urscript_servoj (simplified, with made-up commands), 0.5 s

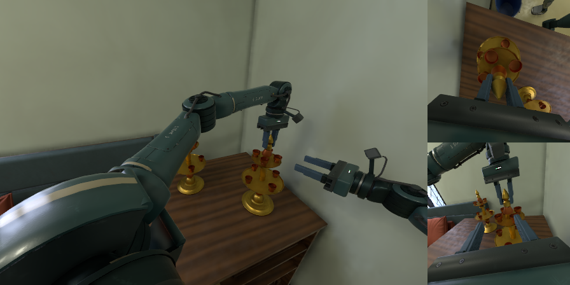R joints 73 9 -74 61 -31 40 -81, 564 160 342, 3 100 -7, 100 -3 0, 65. L joints 106 32 -101 51 -78 97 -91, 601 307 342, 0 0 -100, -95 31 0, 28. Torso joints 442. Base. Head 49 27. Camera 90 69 619, 59 67 -46, 75 -66 0
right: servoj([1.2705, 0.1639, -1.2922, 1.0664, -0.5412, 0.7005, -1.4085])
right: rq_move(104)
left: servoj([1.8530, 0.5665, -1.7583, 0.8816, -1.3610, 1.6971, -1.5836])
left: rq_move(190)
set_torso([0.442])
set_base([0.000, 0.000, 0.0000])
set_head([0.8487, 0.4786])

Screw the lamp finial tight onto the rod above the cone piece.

right: servoj([1.2712, 0.1663, -1.2928, 1.0719, -0.5418, 0.6977, -1.4066])
left: servoj([1.8232, 0.5803, -1.6890, 0.9056, -1.4073, 1.7161, -2.6897])
left: rq_move(255)
set_base([0.000, 0.000, -0.0002])
